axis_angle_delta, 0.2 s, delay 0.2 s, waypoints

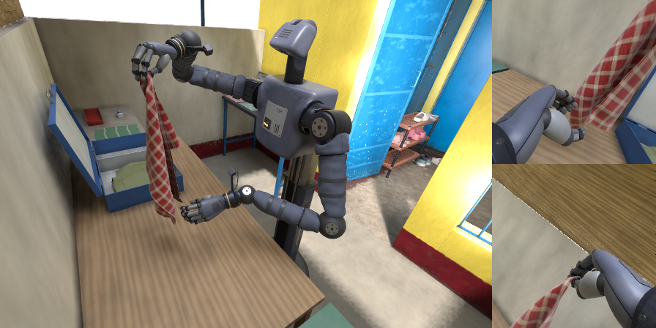R 571 -48 641, 58 28 -77, 69 33 64, 0, tips 12 50 120, 20 53 126, 4 54 126, -12 47 122, -28 49 110. L 495 21 196, 54 -74 -41, -84 -52 -16, 41, tips 15 -19 124, 21 -75 125, 4 -75 125, -12 -76 122, -28 -78 109. Base. Camera 714 687 806, -49 -70 -52, -84 53 7

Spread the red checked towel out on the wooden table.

right position: 0.0 0.0 0.0; rotation: -0.91 0.14 0.38 0.1; thumb: 0.7 1.8 -1.0; index: -0.1 -1.8 -0.8; middle: 0.1 -1.0 -0.5; ring: 0.0 0.1 0.0; little: 0.0 0.0 0.0
left position: 0.3 -1.4 0.0; gripper: 4.1; thumb: 0.0 -0.1 0.0; index: 0.0 0.0 0.0; middle: 0.0 0.0 0.0; ring: 0.0 0.2 0.0; little: 0.0 0.0 0.0
base: 0.0 0.0 0.1
